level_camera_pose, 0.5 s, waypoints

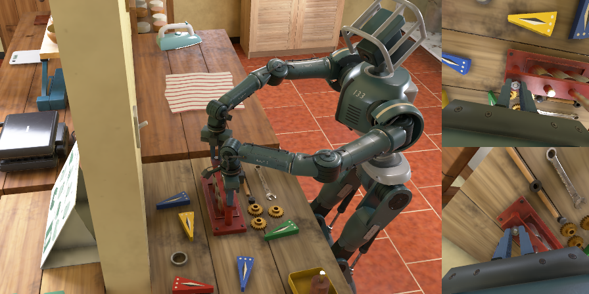R -7 1129 1517, 0 100 0, 95 0 -30, 16. L 39 1132 1272, 0 100 -1, -12 1 99, 18. Base. Camera 1269, 0 58 81, 100 -1 0
R498782629500600500595500470016 L510783568500600499488501599018 B500500500

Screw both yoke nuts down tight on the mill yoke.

R498782629500600500588500453031 L510783568500600498507502600026
